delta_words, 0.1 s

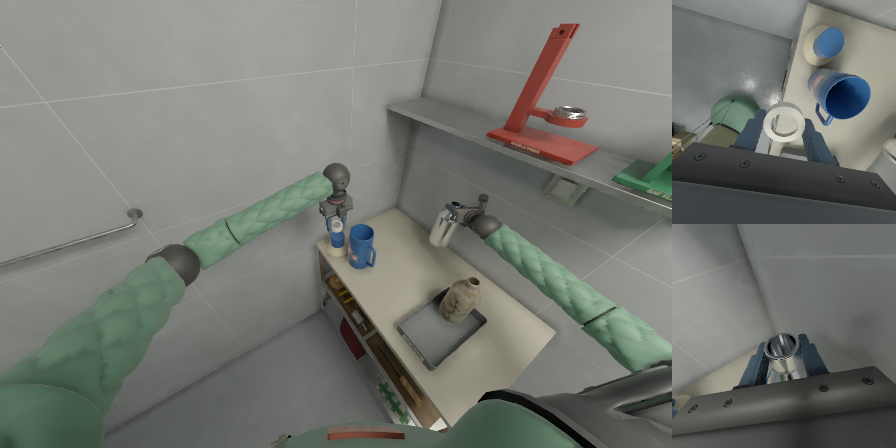R 508 607 763, -9 29 95, 100 1 10, 40. L 0 577 608, 0 100 0, 85 0 53, 50. Base. Camera 914, 0 68 73, 100 0 0

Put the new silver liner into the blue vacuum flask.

R left 8 up 54 near 1 ccw 3 close 6 L right 0 close 4 B500500500
